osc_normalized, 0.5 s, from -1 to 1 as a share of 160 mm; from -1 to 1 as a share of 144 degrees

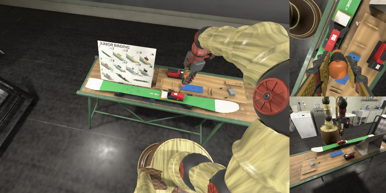R 503 21 262, 1 0 -100, 91 41 1, 31. Base. Camera 39 201 873, 46 6 -89, 14 -99 0

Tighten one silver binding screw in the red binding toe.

[-0.027, 0.002, -0.040, 0.002, -0.001, 0.079, 0.67, 0.000, 0.000, 0.000]
